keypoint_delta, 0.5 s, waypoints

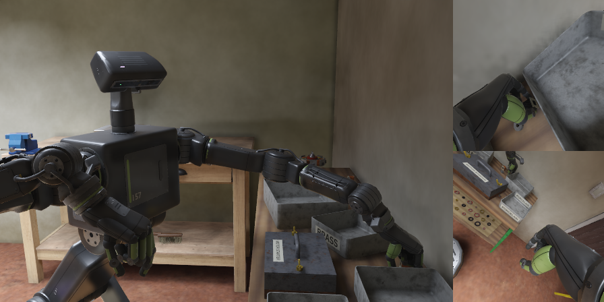R -173 348 642, -1 100 1, 100 1 -2, 13, tips 15 27 124, 15 67 126, 7 43 74, -10 40 66, -21 39 60. L 445 534 929, 0 100 0, -98 0 22, 9, tips 15 -28 124, 15 -61 125, 7 -44 67, -10 -40 59, -21 -41 54. Base. Camera 562, 0 21 98, 100 2 0

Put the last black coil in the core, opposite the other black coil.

R500500500504500499495500499t500500500i500500500m500500500r500500500l499500500 L496462519508499497489499501t502480494i503520492m500499496r500499498l500499498 B500500500
